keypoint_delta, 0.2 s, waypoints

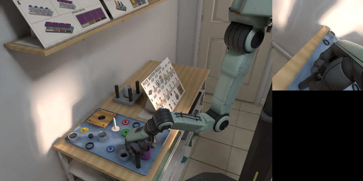R -44 773 670, 0 100 0, -92 0 40, 20, tips 19 33 149, 31 71 150, 8 74 150, -13 48 80. Base. Camera 877, -3 53 85, 100 6 0

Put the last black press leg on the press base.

R500498500485500506515500493t500507498i499500499m500498499r500500496 B500500500
